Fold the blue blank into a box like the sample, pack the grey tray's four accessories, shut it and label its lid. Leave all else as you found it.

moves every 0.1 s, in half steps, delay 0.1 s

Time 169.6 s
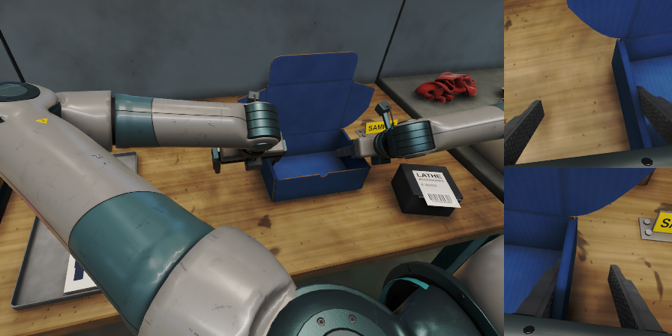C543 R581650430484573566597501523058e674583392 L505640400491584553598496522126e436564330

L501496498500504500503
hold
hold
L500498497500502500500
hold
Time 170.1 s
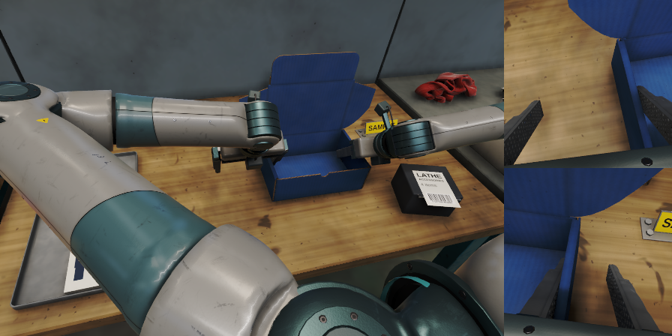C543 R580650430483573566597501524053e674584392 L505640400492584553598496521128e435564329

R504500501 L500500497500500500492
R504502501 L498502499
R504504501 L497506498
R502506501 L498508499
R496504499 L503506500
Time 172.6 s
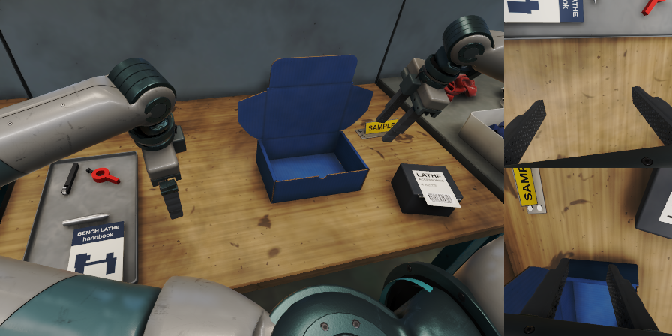C543 R595620419480596519493517402052e688580386 L463624361496597523448478583120e415563275

R567482497454592508500 L404504432484392478500e498500429
R564482497456586505500 L404504432484392481500
R557484497463576503500 L405504433482392484500
R548486498467566501500 L407506434482392487500
R538488498476552499500 L409512435483394490500
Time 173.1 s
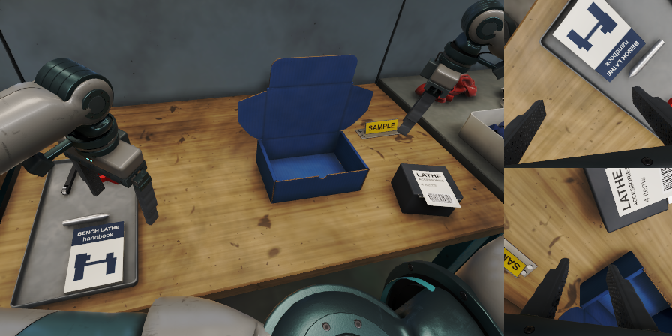C543 R607617418480598501439489421052e693579383 L445625348498599510404495528120e415563261

R527492497481538499500 L417528441485404494500
R517494497 L437554454488426496500
R511496498496512499500 L457574468491450498500
R506498499 L479576482
L492562491
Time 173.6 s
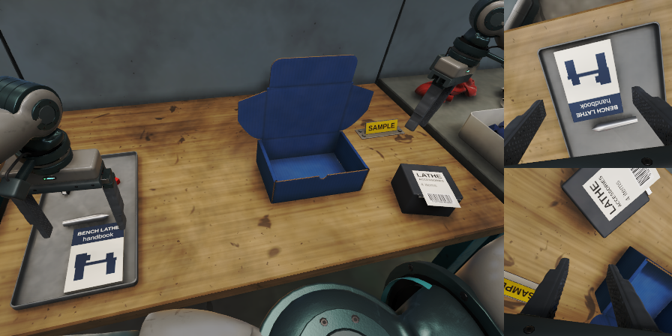C543 R611615418481598496424482438052e695578383 L431636339500600500403500474120e415565255

R501500498500500500500 L498536496499496502500
hold
L501504498
hold
hold
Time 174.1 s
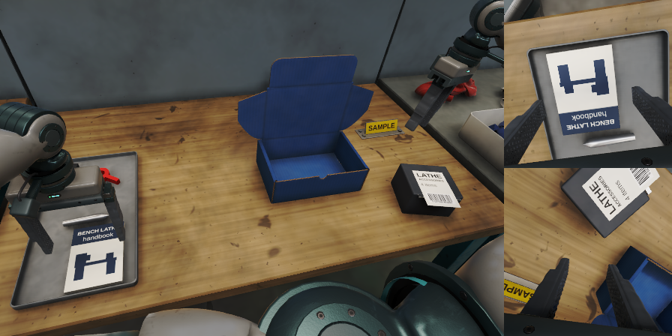C543 R611616418481598495424482438052e694578383 L430640338500600499404499472120e415566255

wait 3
R504498498 L503496500
hold
hold
L505518504
R503498500 L507540508503500500500
L507560508
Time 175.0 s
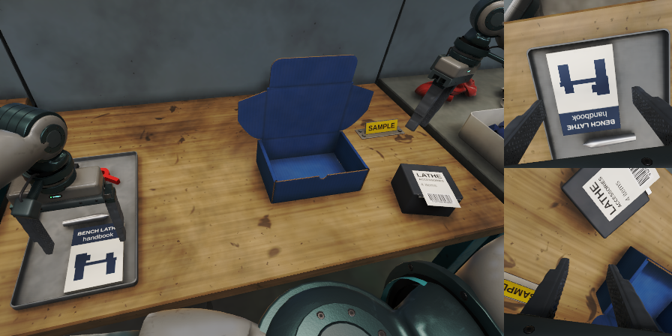C543 R611616418481598495424482438052e695578383 L430643339499600500404499472120e415566256

L505566506
L505558504
L503544502
L503526500
L501512498
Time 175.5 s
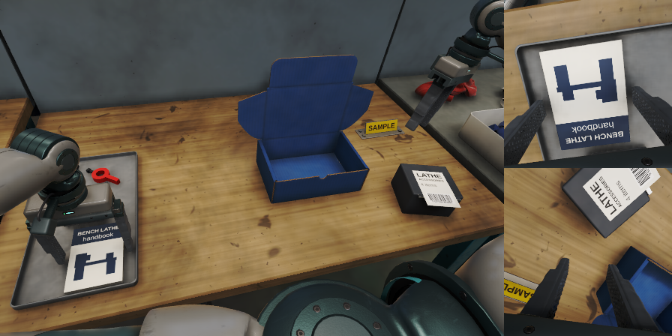C543 R612616418481598495424482438052e695578383 L431653340500600500404500472120e415568258

hold
hold
hold
L501498498500500500479
hold
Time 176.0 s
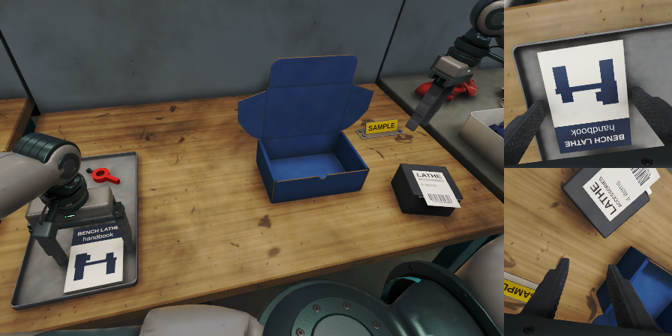C543 R612616418481598495424482438052e695578383 L431654340500600500404500472104e415568258

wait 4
L503492500
L503468500
L503436500
L503392500
L510360503500504500500
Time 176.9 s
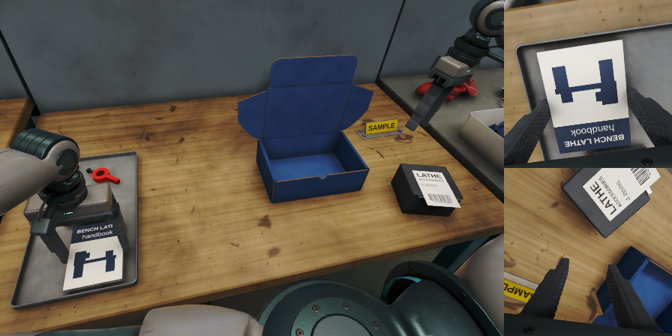C543 R611616418481598495424482438052e695578383 L431649340500600500404500472104e415567257

L539358521500514500500
Re496502502 L575376543500530500500e497474568
L611416565498544499500e498476608
L638452579498554499500e504474637
L652480587498558499500e511478654
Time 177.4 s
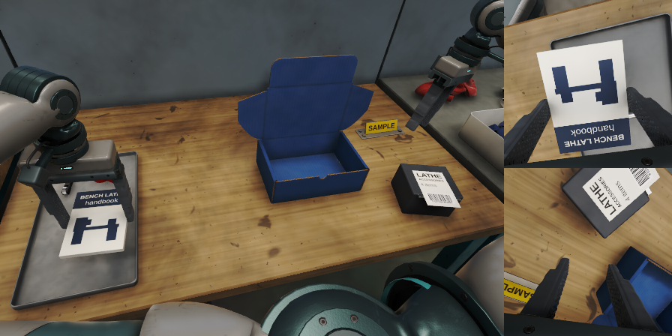C543 R611616418481598495424482438052e694579383 L442627347500600501401500487104e415563269

L657492591500562500500
L660496590500562500500
L660498590501562498500
L661498591501562498500e557492676
L661500591501562498500e568488671
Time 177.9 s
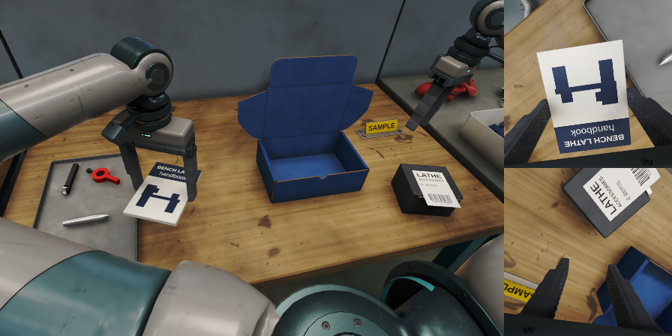C543 R612616418481598495424482438052e694578383 L472625364500600500404500528104e421560301

L661498591501562498500
L660498590501562498500
L661498589501562498500
L661500589501562498500
L661500589503562500500e623496643
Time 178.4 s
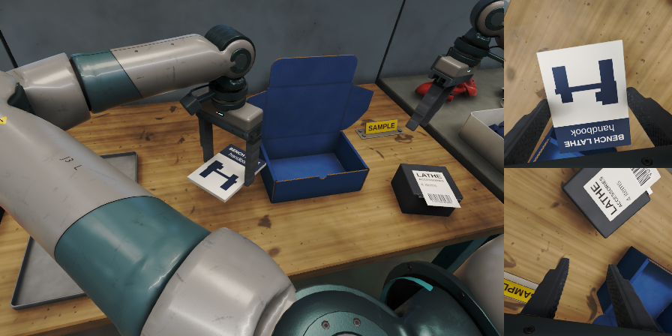C543 R612616419481598496424482438052e694579383 L505626384500600499426501567104e438559332

Re500496500 L661498589503562500500
L661498589503562500500
L659502587501562498500
L650526583501558498500
L633554576501552498500
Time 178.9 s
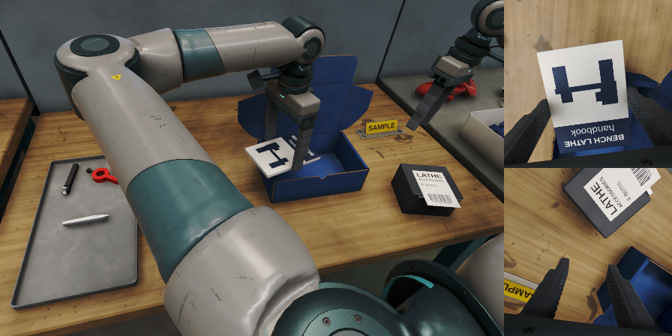C543 R612616418481598496424482438052e695578383 L533626399500600499456501590104e464558356

L593590556503538500500
L552614534
L518620516
L501608506e510562503
L496584502
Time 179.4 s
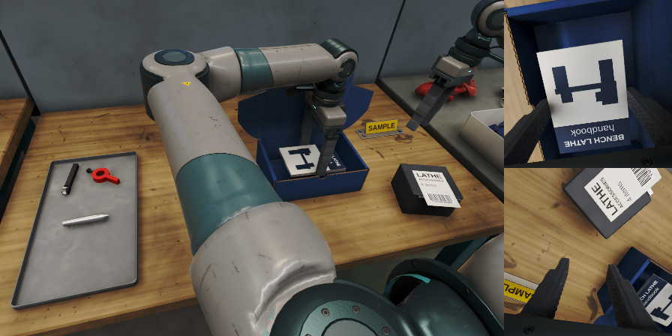C543 R612616419481598495424482438052e695578383 L548646409500600499475501597104e477571363

L498560499
L500534497
hold
L497504498
hold
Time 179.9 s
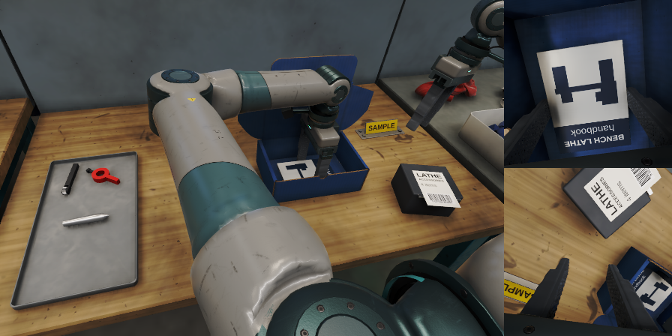C543 R612616419480598495424482438052e695578383 L548654409500600500475500597104e477575363

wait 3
L497498498
hold
hold
L497500498500500500510
L497500498500500500507
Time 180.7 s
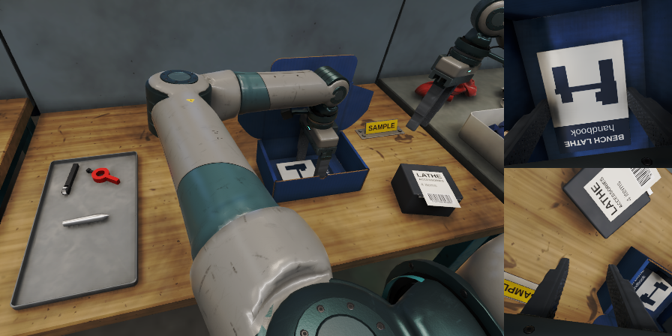C543 R612616419480598495424482438052e695578383 L548654409500600500475500597115e477575363

hold
hold
L498482499
L500454497
L497414498
